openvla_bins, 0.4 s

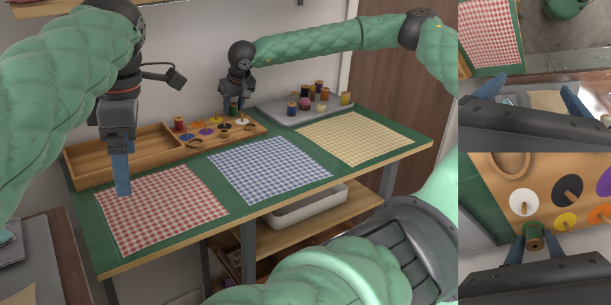R 13 -148 1277, -13 65 75, -88 27 -39, 40. L -161 20 598, -4 86 51, 17 51 -85, 110. Base. Camera 574, -4 -85 -52

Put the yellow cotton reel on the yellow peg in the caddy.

128 124 126 128 128 128 97 128 128 128 128 128 128 255 128 128 128
